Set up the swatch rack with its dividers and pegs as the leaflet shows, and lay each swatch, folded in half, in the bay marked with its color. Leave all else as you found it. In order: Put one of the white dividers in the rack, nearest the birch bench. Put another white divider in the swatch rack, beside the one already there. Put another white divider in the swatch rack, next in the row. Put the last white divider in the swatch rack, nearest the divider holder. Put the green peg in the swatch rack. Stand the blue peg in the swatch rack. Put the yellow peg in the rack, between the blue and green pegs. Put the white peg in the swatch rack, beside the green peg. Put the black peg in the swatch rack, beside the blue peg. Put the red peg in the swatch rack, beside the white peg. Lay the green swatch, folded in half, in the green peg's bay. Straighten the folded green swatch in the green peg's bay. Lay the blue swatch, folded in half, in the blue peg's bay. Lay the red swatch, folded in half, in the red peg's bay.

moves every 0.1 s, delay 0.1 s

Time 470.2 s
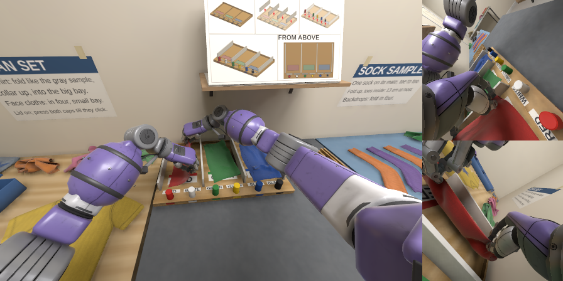C536 R474601390471589536405477480000t520544622i523558623m505545624r490544555e552560320 L479602345497595530401501490000t517451621i523437624m506444624r489456555e430569264 E472536

R507507501501503495500 L507510500
R505506501500502496500 L505509500
R502506501500501496500 L503508500
R500506500501501497500 L501508500
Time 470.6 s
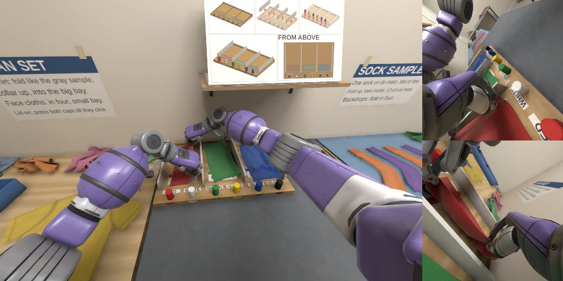C536 R477604391479590538403484483000t520544622i523558623m505545624r490544555e553559320 L481606346497595530401501490000t517451621i523437624m505444624r489456555e433571264 E472536

R501506500501501497500 L501508500
R501503500500501498500 L501505500
R500500500
hold
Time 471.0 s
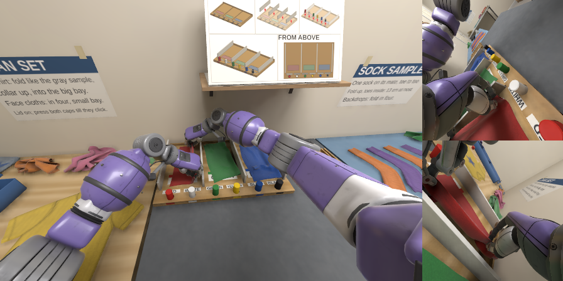C536 R478606391482591539402487484000t520544622i523558623m505545624r490544555e553559320 L482608346497595530401501490000t517451621i523437624m506444624r489456555e433572264 E472536

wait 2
R498503500500500499500 L499501500
R496505500500501498500 L498502500
R494505500501501497500 L497502500
R495504500501501497500 L498502500500500501500
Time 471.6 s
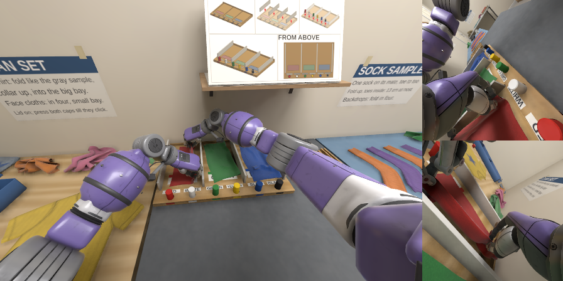C536 R477607391484591539402489485000t520544622i523558623m505545624r490544555e552559320 L481609346497595530401501490000t517451621i523437624m505444624r489456555e433572264 E472536

R495505499500501497500 L499503500
R495505499500501498500 L499502500
L499501500
hold
